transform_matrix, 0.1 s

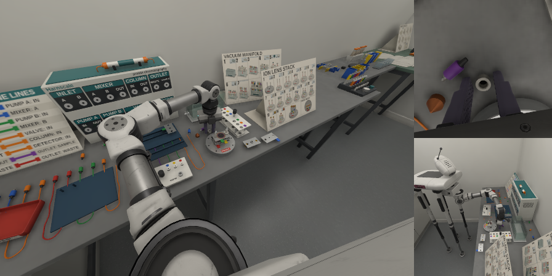R 764 -175 12, 0 -1 -100, -2 -100 1, 28. Base. Camera 248 -21 505, 67 -18 -71, -26 -96 0
matrix: 1.000 -0.021 -0.002 0.764 -0.021 -1.000 -0.005 -0.175 -0.001 0.005 -1.000 0.012; gripper: 0.028
base: 0.000 0.000 0.000

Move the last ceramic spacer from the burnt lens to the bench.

matrix: 1.000 -0.021 -0.001 0.764 -0.021 -1.000 -0.006 -0.175 -0.001 0.006 -1.000 0.036
